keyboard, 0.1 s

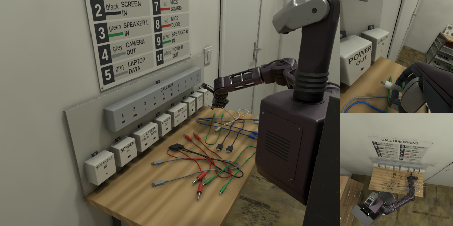R 197 503 1193, -32 92 21, 57 2 82, 0, tips 15 30 89, 16 47 92, 5 38 53, -9 35 47, -18 35 43. Base. Camera 1422, -2 40 92, 100 5 0

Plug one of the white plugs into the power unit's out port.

> d1 r1 w1 e1
